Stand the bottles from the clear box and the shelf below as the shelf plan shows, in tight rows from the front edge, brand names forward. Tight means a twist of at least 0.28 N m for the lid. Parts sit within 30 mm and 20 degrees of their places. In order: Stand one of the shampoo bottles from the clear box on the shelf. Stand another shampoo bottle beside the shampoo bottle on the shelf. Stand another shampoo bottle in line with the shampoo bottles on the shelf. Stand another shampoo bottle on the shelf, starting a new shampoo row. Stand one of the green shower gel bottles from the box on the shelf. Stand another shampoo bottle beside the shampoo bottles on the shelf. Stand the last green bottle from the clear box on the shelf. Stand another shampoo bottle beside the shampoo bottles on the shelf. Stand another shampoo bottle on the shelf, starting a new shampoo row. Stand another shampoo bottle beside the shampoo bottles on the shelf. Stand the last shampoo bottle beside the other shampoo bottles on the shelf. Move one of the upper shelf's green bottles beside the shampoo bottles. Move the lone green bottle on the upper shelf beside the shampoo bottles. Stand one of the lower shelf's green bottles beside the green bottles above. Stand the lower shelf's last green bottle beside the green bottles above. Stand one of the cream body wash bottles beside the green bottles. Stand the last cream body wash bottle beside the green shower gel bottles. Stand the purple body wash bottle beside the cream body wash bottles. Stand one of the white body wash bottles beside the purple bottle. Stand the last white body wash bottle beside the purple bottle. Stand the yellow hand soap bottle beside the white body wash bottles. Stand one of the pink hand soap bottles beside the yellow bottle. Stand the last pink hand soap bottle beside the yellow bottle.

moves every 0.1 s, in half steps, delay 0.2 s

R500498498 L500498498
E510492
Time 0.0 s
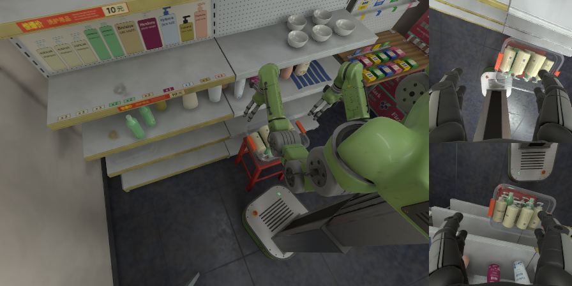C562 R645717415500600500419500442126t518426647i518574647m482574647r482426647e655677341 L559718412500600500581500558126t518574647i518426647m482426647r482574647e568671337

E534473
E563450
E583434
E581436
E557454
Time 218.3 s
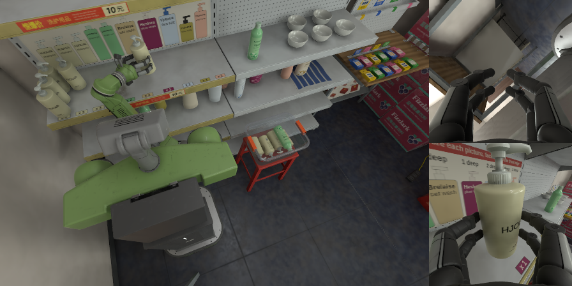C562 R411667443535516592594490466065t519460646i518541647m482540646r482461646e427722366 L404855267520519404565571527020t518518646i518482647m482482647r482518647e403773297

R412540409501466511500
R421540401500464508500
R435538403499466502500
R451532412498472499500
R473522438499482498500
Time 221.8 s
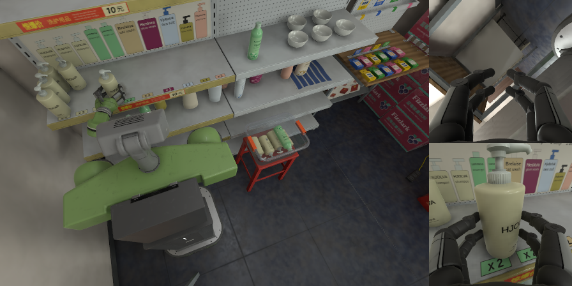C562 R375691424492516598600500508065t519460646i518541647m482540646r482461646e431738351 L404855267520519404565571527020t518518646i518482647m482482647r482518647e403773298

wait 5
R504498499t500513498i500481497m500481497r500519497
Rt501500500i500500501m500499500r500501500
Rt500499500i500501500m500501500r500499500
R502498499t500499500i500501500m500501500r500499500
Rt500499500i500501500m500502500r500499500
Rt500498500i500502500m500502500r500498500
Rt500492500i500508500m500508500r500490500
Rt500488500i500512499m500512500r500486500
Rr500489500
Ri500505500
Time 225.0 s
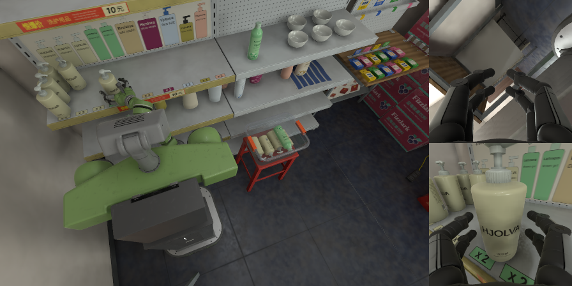C562 R376692427420518558559500581094t519445646i518555647m482555646r482445647e455748368 L404855267520519404565571527020t518518646i518482647m482482647r482518647e403773298

R503498503498456499500
R503498503500456500500
R503500505499454502500
R503500505499456502500
R503498503500462500500
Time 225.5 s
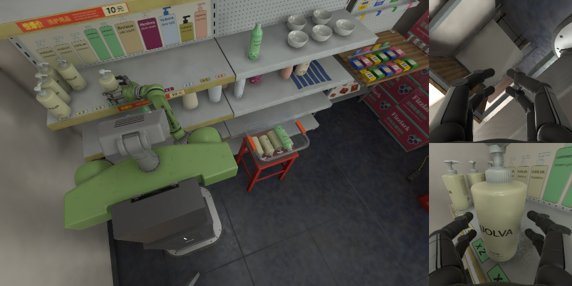C562 R376692427404518523523500597094t519445646i518555647m482555646r482445647e462745379 L404855267520519404565571527020t518518646i518482647m482482647r482518647e403773298

R502496501500472500500
hold
hold
hold
hold
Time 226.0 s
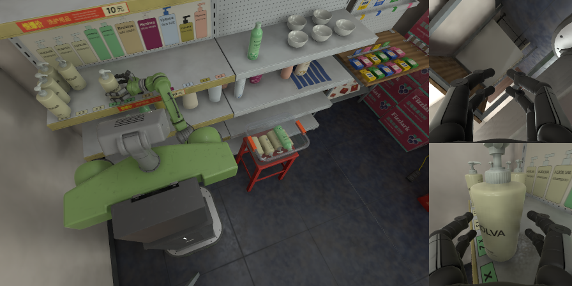C562 R376692428402518503503500600094t519445646i518555647m482555646r482445647e463741385 L404855267520519404565571527020t518518646i518482647m482482647r482518647e403773297

hold
Rt499509500i500496500m500495500r500505500
hold
Rm500495500r500505500
Rt500501500i500496500m500495500r500505500
Rt500499500i500496500m500495500r500505500
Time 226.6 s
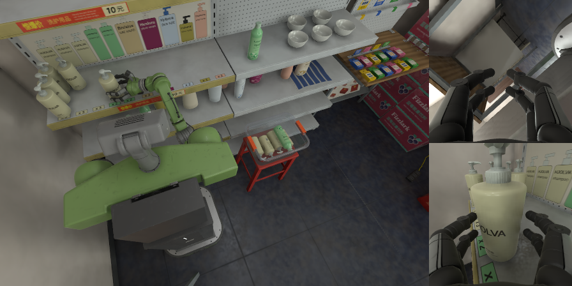C562 R376692428402518503504500600082t518453646i518552647m482550646r482449647e463741385 L404855267520519404565571527020t518518646i518482647m482482647r482518647e403773297

Ri500496500m500495500r500505500
Rt500502500i500496500m500495500r500505500
Rt500503500i500496500m500495500r500505500
Rt500503500i500496500m500495500r500505500
Rt500504500i500496500m500495500r500505500
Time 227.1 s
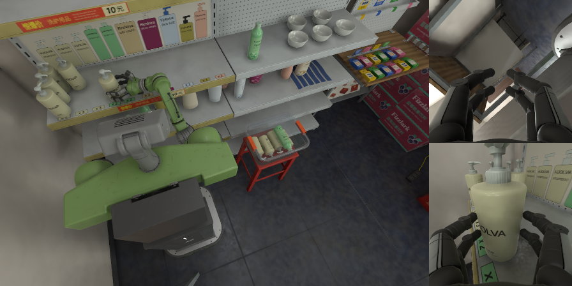C562 R376692428402518504504500600076t518454646i518546647m482543646r482457647e463741385 L404855267520519404565571527020t518518646i518482647m482482647r482518647e403773297

Rt500505500i500495500m500500501r500500499
Rt500505500i500495500m500501500r500499500
Rt500499500i500500499
Rt500509499i500487498m500485498r500514499
Rt500519497i500473495m500471495r500529495
Rt500527494i500463490m500462490r500538490
hold
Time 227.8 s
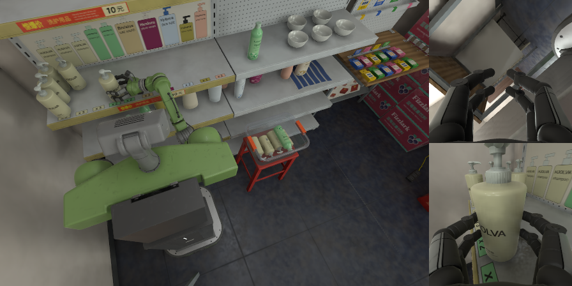C562 R376692428402518503504500600065t518459646i518540646m482541646r482459646e463741385 L404855267520519404565571527020t518518646i518482647m482482647r482518647e403773297

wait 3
R502488499
R502474499
R496448499496504501500
R487430496492512498500e469454520
R467420490490522493500
R451426483487530488500
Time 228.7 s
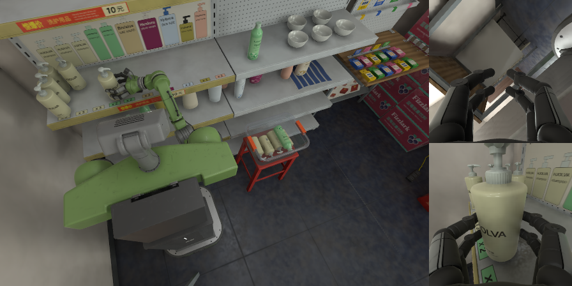C562 R375686428402518505506503600065t518459646i518540646m482541646r482460646e460735388 L404855267520519404565571527020t518518646i518482647m482482647r482518647e403773297

R438450469493534488500
R435480458502534488500
R439504453509532492500
R445512454513530498500
R449522462513530504500
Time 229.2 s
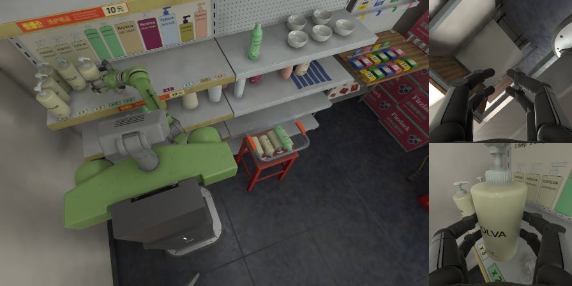C562 R361675423409529530533506594065t518459646i518540646m482541646r482460646e443725379 L404855267520519404565571527020t518518646i518482647m482482647r482518647e403773297

R451528469514528510500
R454538478509522513500
R460538486507516512500
R477526493
hold
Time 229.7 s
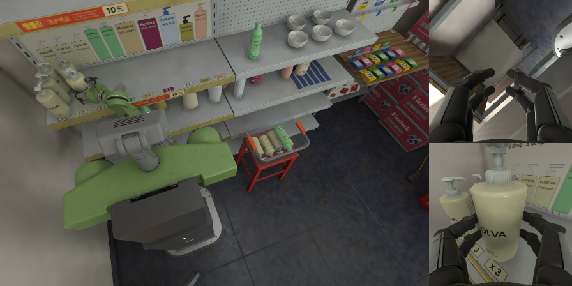C562 R347682416417521552554500584065t518459646i518540646m482541646r482460646e437735364 L404855267520519404565571527020t518518646i518482647m482482647r482518647e403773297

R505496497501500502500
hold
hold
hold
hold
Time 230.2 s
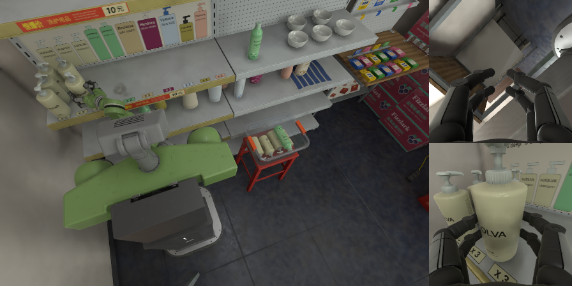C562 R345685416418518555556500583065t518459646i518540646m482541646r482460646e437736363 L404855267520519404565571527020t518518646i518482647m482482647r482518647e403773297

R504494499
hold
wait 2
R490500505
R476504516
R466510523500502500500
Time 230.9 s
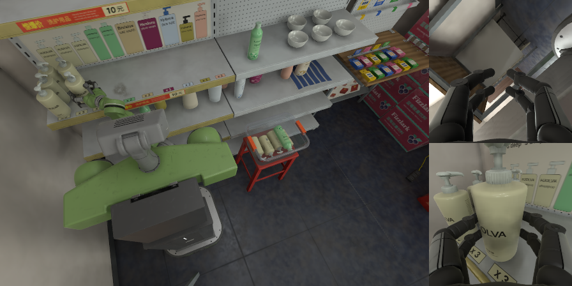C562 R345684416418518555555500583065t518459646i518540646m482541646r482460646e436736363 L404855267520519404565571527020t518518646i518482647m482482647r482518647e403773297

R460512528
R456512529500500500500
R458510529
R463508525
R471504521
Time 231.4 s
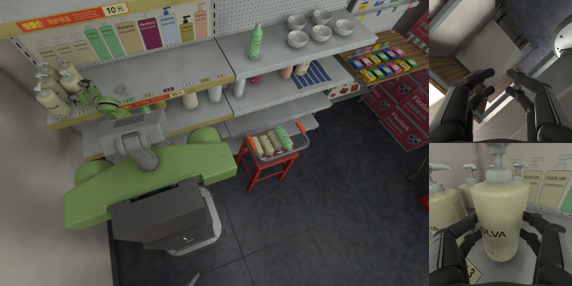C562 R334688423419519555556500583065t518459646i518540646m482541646r482460646e432732366 L404855267520519404565571527020t518518646i518482647m482482647r482518647e403773297

R479504515
R484504510
R493504504500500500500
R500504500
R505502497
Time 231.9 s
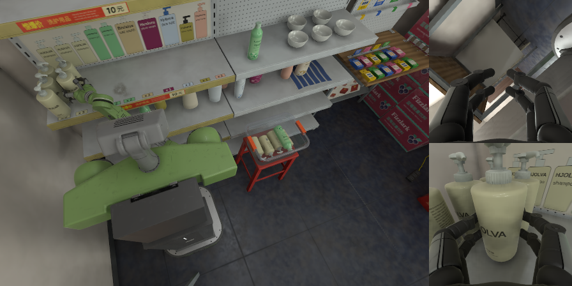C562 R326691428419519555556500583065t518459646i518540646m482541646r482460646e430730368 L404855267520519404565571527020t518518646i518482647m482482647r482518647e403773297

R505498497
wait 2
R502500499t500513498i500481497m500481497r500519497
Rt499500500i500499500m500499500r500501500
Rt500499500i500501500m500501500r500499500
Rt500499500i500501500m500501500r500499500
Rt500498500i500501500m500501500r500498500
Rt500498500i500502500m500502500r500498500
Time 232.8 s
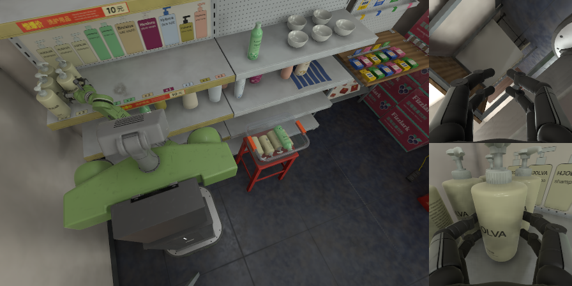C562 R326692428419519555556500583071t518456646i518543646m482544646r482457646e430730368 L404855267520519404565571527020t518518646i518482647m482482647r482518647e403773297

Rt500497500i500503500m500503500r500497500
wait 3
R511496493
R524496484
R542494473
R555492462
R571488457500502500500
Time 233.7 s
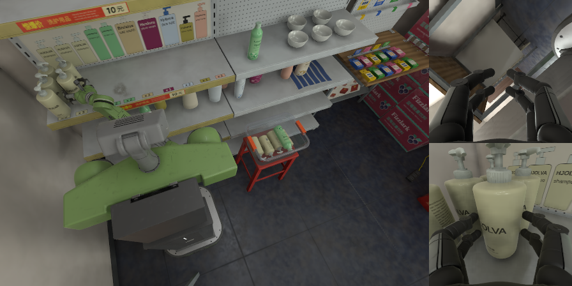C562 R329692426419519555556500583076t518454646i518546646m482546646r482454646e432733367 L404855267520519404565571527020t518518646i518482647m482482647r482518647e403773297

R590486452503502497500
R603476470512506487500
R609464505527514473500
R612458538536520463500
R615458555538524455500
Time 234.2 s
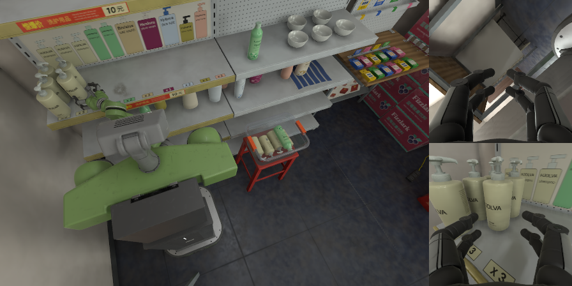C562 R351688417421520558558492581076t518454646i518546646m482546646r482454646e440739362 L404855267520519404565571527020t518518646i518482647m482482647r482518647e403773297

R618462560535524452500
R620464559531524451500
R623470558528524450500
R623474558524526447500
R625478556520526446500
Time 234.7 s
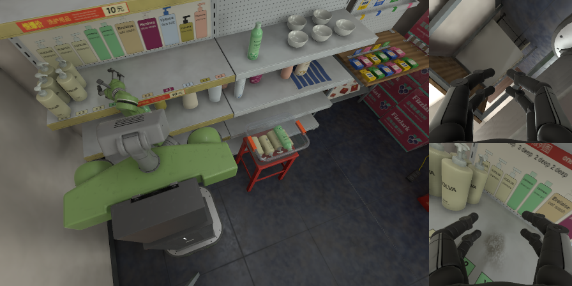C562 R381679431444525579559445559076t518454646i518546646m482546646r482454646e443733367 L404855267520519404565571527020t518518646i518482647m482482647r482518647e403774297

R626480552517524444500
R627482550511522443500
R627486549506522443500
R629486545503522442500
R632488541499522441500
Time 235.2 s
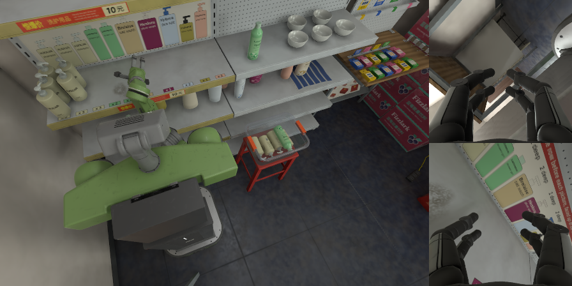C562 R413674446475532591532414539076t518454646i518546646m482546646r482454646e448727375 L404855267520519404565571527020t518518646i518482647m482482647r482518647e403773297

R632490540495520440500
R631490537491518441500
R631490535484518441500
R631492531480516442500
R630494526477514443500
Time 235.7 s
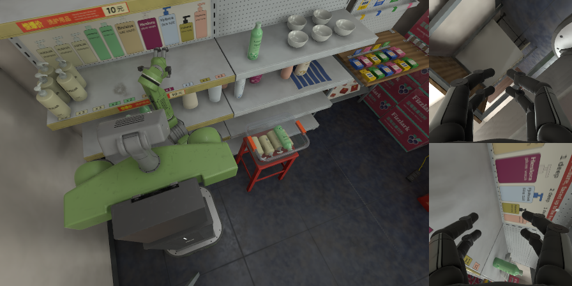C562 R448672457510540591491409541076t518454646i518546646m482546646r482454646e456720385 L404855267520519404565571527020t518518646i518482647m482482647r482518647e403773297

R631494522473512444500
R634496521468510447500
R634498519465508448500
R605500513472506460500
R553500505485502481500
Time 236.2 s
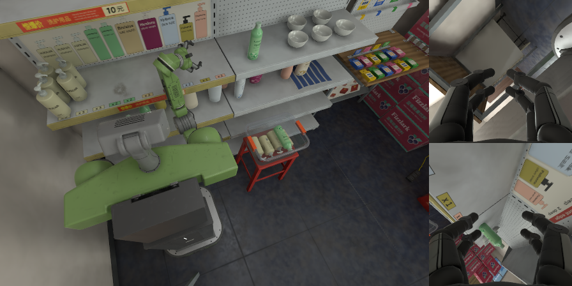C562 R483671463541548577456436563076t518454646i518546646m482546646r482454646e468714394 L404855267520519404565571527020t518518646i518482647m482482647r482518647e403773297

hold
hold
hold
hold
hold
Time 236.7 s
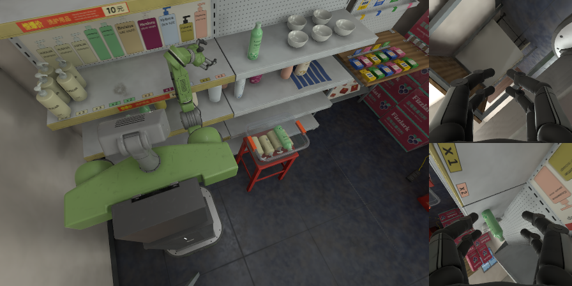C562 R493671465549550572449449569076t518454646i518546646m482546646r482454646e471713396 L404855267520519404565571527020t518518646i518482647m482482647r482518647e403773297

R499500498
R499500498
Re485514531
hold
hold
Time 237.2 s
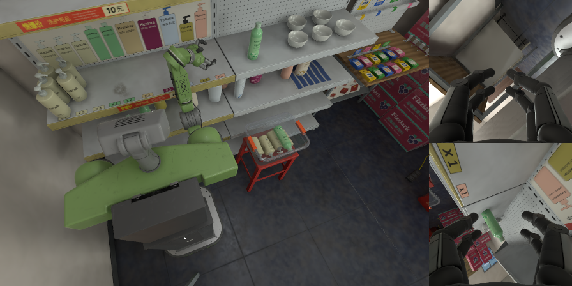C562 R493672465549549572449449569076t518454646i518546646m482546646r482454646e471713397 L404855267520519404565571527020t518518646i518482647m482482647r482518647e403773297

R556502502482502482500t501504500i500497500m500497500r500503500
R608504507463502464500t501506500i500495500m500495500r500505500
R638510508453500461500i500495500m500495500r500505500
R638516506450498464500t500504500i500495500m500495500r500505500
R636518499449496468500t500510499i500485498m500485498r500515498
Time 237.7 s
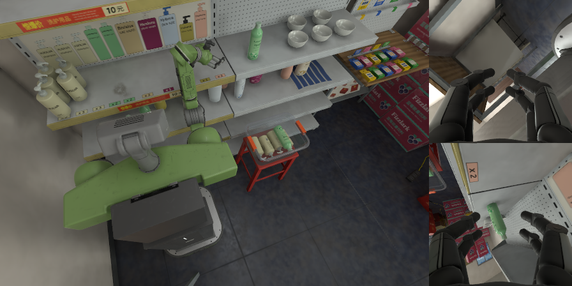C562 R511673466559553561442476578067t519459646i518542646m482542646r482458646e480711401 L404855267520519404565571527020t518518646i518482647m482482647r482518647e403773297

R633522494448492472500t500500501i500499500m500499500r500501500
R633528490449490476500
R631534487447490480500r500493501
R629540482448486486500
R623548478450484491500
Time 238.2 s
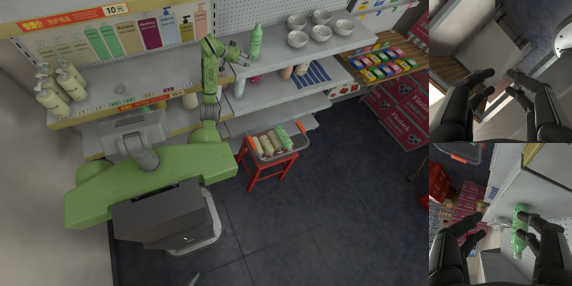C562 R546680464569562538437527572062t519460647i518539646m482539646r482461646e499709404 L404855267520519404565571527020t518518646i518482647m482482647r482518647e403773297

R621554473454482494500
R615560470454480499500
R611566464455478503500
R606572461458476506500
R599580456464476510500
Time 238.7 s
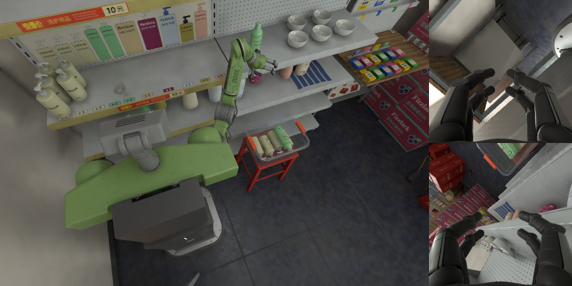C562 R578696457566573520427554542063t519460647i518539646m482540646r482460647e519712401 L404855267520519404565571527020t518518646i518482647m482482647r482518647e403773297

R593586455467474511500
R585590452471472514500
R579594451474472517500
R572600448480472519500
R567604445484472520500
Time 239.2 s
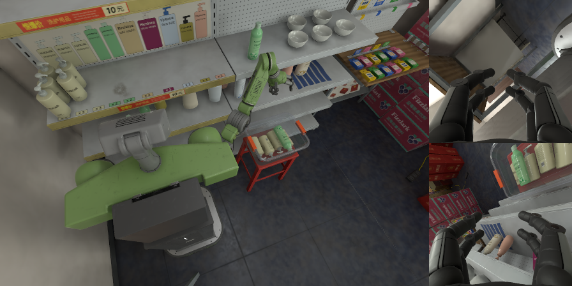C562 R602720446552584511415552506063t519460647i518539646m482540646r482460647e535719393 L404855267520519404565571527020t518518646i518482647m482482647r482518647e403773297

R558608444487474521500
R551610442491476522500
R542614442497476524500
R539614441501478523500
R531616438504480522500
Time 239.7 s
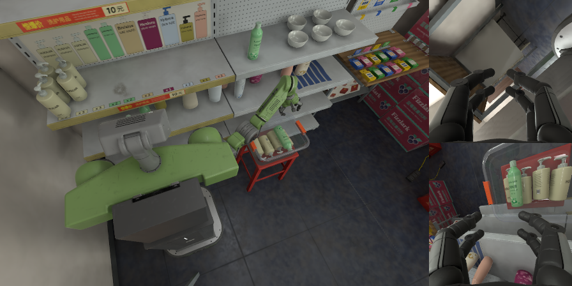C562 R616749431531594512408533480063t519460647i518539646m482540646r482460647e545729381 L404855267520519404565571527020t518518646i518482647m482482647r482518647e403773297

R525614438506484521500
R519600445509488517500
R513580456509492513500
R506546475506496508500
R501514490
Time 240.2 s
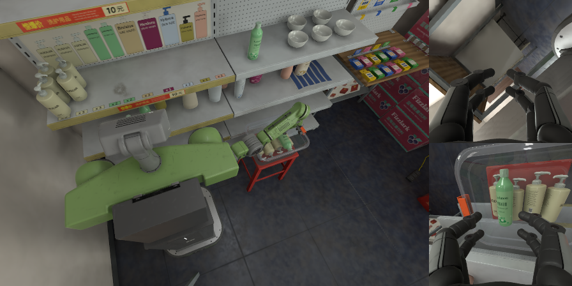C562 R622777417512597520407518469063t519460647i518539646m482540646r482460647e550739369 L404855267520519404565571527020t518518646i518482647m482482647r482518647e403774297

hold
hold
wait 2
R498496499
hold
hold
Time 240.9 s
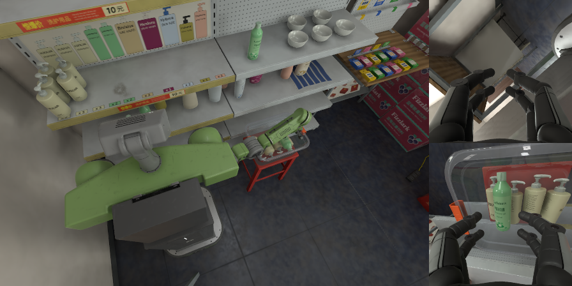C562 R623779416511597521406517469063t519460647i518539646m482540646r482460647e550739368 L404855267520519404565571527020t518518646i518482647m482482647r482518647e403774297

R498498499
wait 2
R497520510498500499500
R494544521498498499500
R491566531
R492574533499498498500
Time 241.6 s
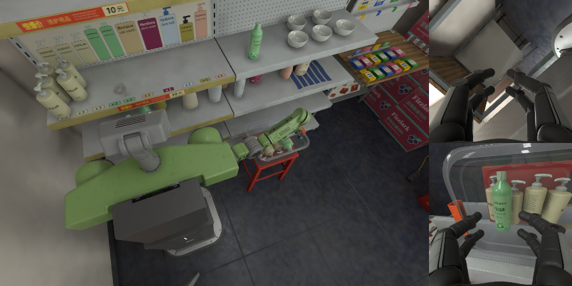C562 R622784418511597520407517468063t519460647i518539646m482540646r482460647e550740369 L404855267520519404565571527020t518518646i518482647m482482647r482518647e403774297

R495576530
R499570525
R503566518
R504560514
R503548509
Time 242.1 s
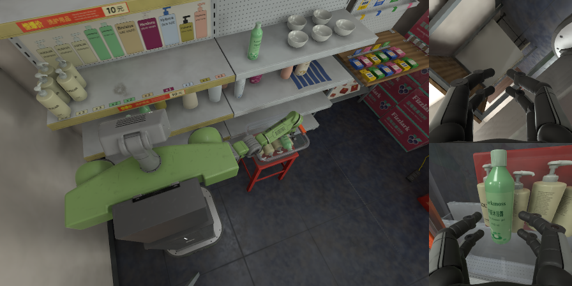C562 R622803426511597520407517467064t519460647i518539646m482540646r482460647e549743373 L404855267520519404565571527020t518518646i518482647m482482647r482518647e403774297

R502536507
R503524505
R501518502
hold
R498502499
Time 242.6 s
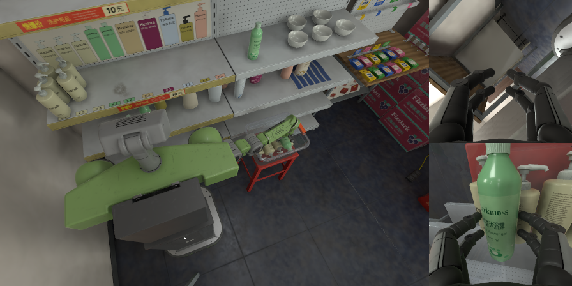C562 R623812428511597520407517467064t519460647i518539646m482540646r482460647e551742374 L404855267520519404565571527020t518518646i518482647m482482647r482518647e403774297

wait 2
Rt500503499i500497500m500497500r500503500
Rt500505499i500495500m500495500r500505500
Rt500505500r500505500
Rt500501500i500500501m500495500r500505500
Rt500504499i500492499m500493499r500507499
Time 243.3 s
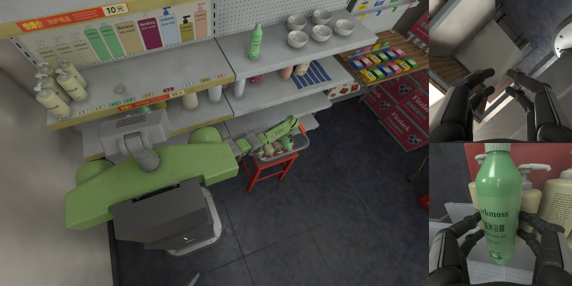C562 R623813428511597520407517467059t519463646i518538646m482537646r482463647e551742374 L404855267520519404565571527020t518518646i518482647m482482647r482518647e403774297

Rt500514497i500477495m500479495r500520495
Rt500523494i500465489m500466490r500533490
R500496500t500524493i500463488m500464488r500535488
Rr500534489
hold
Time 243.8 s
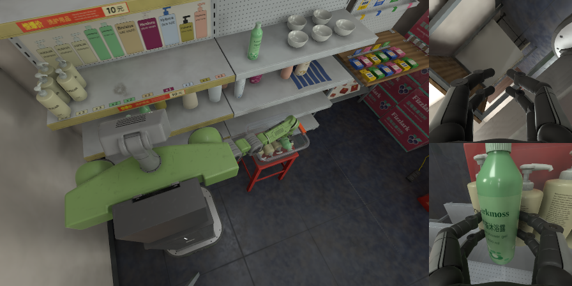C562 R623813428511597520407517467054t519466646i518536646m482535646r482466646e551742374 L404855267520519404565571527020t518518646i518482647m482482647r482518647e403774297

hold
Rt500522494
hold
R500494500
hold
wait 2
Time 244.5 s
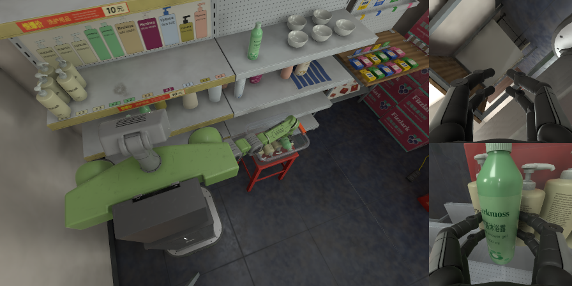C562 R623813428511597520407517467053t519467646i518536646m482535646r482466646e551742375 L404855267520519404565571527020t518518646i518482647m482482647r482518647e403774297

R497482497
R497466495
R498444493
R496420493
R495398494500498500500
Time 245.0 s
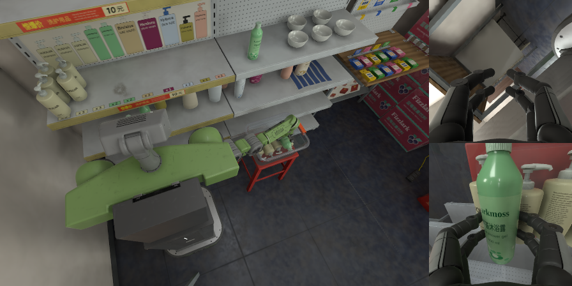C562 R623809428511597520407518467053t519467646i518536646m482535646r482466646e550742374 L404855267520519404565571527020t518518646i518482647m482482647r482518647e403774297

R497386497
R499380498
R496384499501502502500
R483410501505516512500
R466444502508534521500
